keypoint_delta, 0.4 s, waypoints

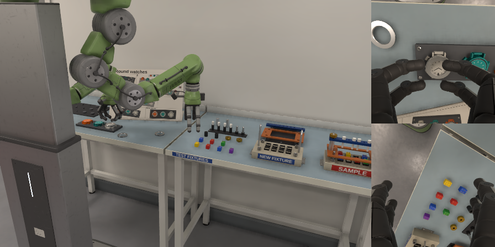R 33 477 1261, 0 100 0, -9 0 100, 126, tips 18 -74 147, 18 74 147, -18 74 147, -18 -74 147. L -382 560 1507, 0 100 0, -92 -1 38, 23, tips 19 20 130, 18 -19 130, -18 -19 131, -18 20 131. Base. Camera 612, 0 36 93, 100 -1 0

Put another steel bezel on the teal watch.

R500500499501500501501500501 L570510419479500508521500491t500511501i500489500m500489500r500511500 B500500500
